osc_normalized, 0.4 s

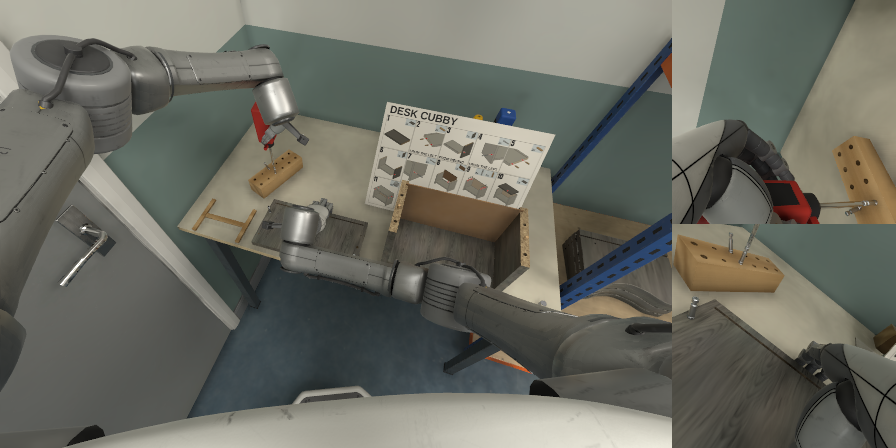R 609 18 806, -3 1 -100, 94 -35 -3, 104, tips 6 -37 116, 25 137 117, 7 136 118, -11 135 116. L 819 113 1003, 19 51 -84, -92 39 3, 36, tips 14 -24 134, 24 -76 136, 7 -75 135, -10 -73 131. Base. Head -5 56. Camera 128 -6 1572, 55 -5 -83, -9 -100 0

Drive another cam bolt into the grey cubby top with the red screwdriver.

[0.000, 0.000, 0.000, 0.000, 0.000, 0.000, -1.00, -0.006, 0.001, 0.003, 0.000, 0.000, 0.000, 0.000, 0.000, 0.000, 0.007, 0.003, -0.006, -0.001, 0.000, 0.045, 0.000, 0.000, 0.000, 0.61, 0.000, 0.000, 0.000, 0.000, 0.000, 0.000, 0.000, 0.000, 0.000, 0.000, 0.000, 0.000, 0.000, 0.000, 0.000, 0.000, 0.000]
